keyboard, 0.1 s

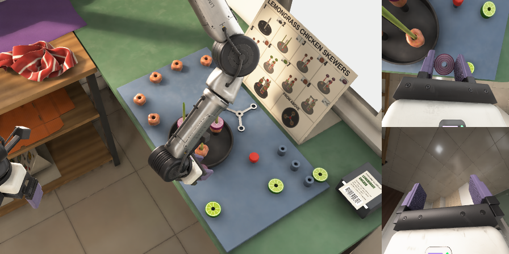R -372 823 371, 0 100 0, 99 0 -13, 94. L 32 1106 584, 55 77 33, 52 0 -86, 43. Base. Camera 1219, 0 84 55, 100 0 0

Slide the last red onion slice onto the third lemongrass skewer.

L> r16 w6 q4 x5
